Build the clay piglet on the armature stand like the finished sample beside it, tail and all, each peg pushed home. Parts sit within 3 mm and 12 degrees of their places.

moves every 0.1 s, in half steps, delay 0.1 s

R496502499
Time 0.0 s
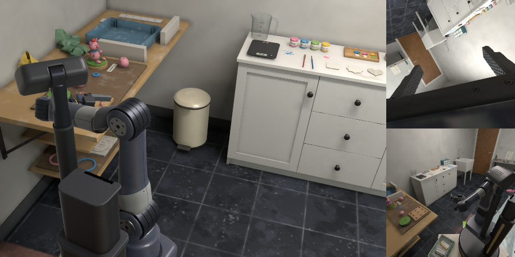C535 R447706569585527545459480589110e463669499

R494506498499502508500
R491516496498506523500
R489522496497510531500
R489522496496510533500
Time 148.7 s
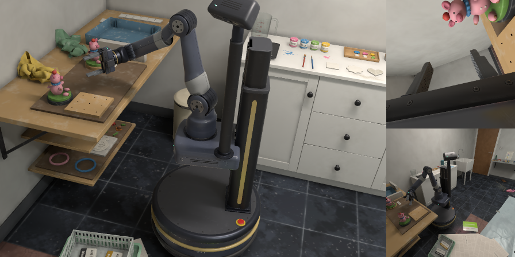C535 R396728688420508441510599499070e502673692

hold
R500500500
hold
R500500500
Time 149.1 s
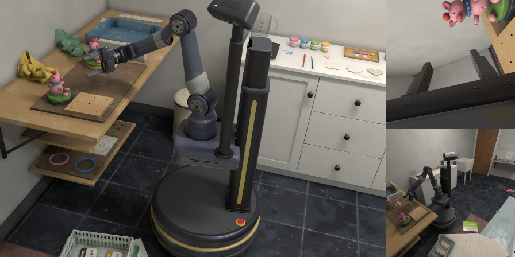C535 R395728688420508440510599499070e502673692

hold
hold
R500498500
hold
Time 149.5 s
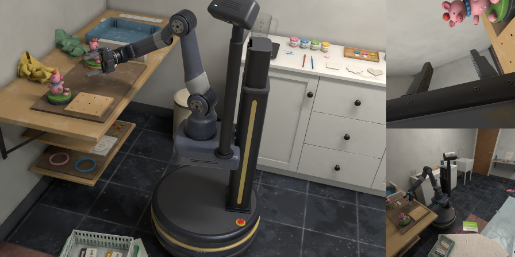C535 R395729688420508440510599499070e501673692

R500500500
done
